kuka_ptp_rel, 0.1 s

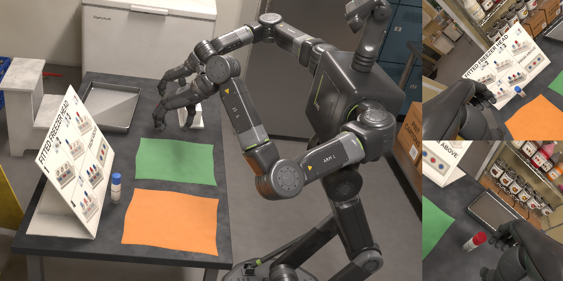R joints 87 71 -101 101 -122 48 -131, 507 -391 135, 1 0 -100, 100 -9 1, 44, tips 15 17 124, 21 76 126, 4 76 125, -12 77 122, -28 79 109. L joints 73 27 -38 95 50 -102 28, 548 150 346, 0 0 -100, -97 24 0, 43, tips 15 -18 124, 21 -76 125, 4 -76 125, -12 -77 122, -27 -79 109. Torso joints 389. Base. Camera 676 1233 1033, -18 -82 -55, -98 12 14

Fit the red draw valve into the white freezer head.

R: PTP_REL {A1 -0.19, A2 -2.60, A3 0.39, A4 -3.17, A5 1.71, A6 0.04, A7 -1.10}
R: GRIP(43.8)
L: GRIP(43.9)
